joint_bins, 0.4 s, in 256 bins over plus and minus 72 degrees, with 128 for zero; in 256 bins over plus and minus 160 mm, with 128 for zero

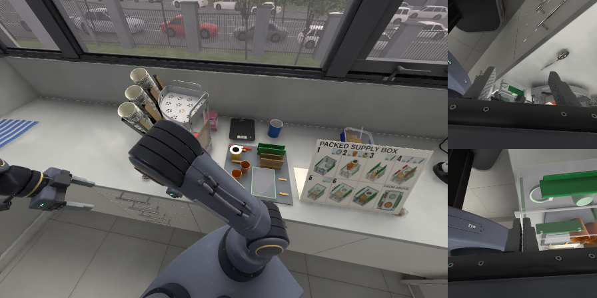R joints -54 54 -38 102 0 75 159, 334 -109 85, -43 -40 -81, 68 -73 0, 2. L joints -5 24 -10 87 9 74 -106, 475 200 214, -6 -42 -91, 99 -15 0, 80. Torso joints 585. Base. Head -35 49. Camera 37 -44 696, 54 -38 -75, -58 -81 0

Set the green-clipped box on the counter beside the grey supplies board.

128 128 128 128 128 128 128 98 128 128 128 128 128 128 128 185 128 128 128 128 128 128
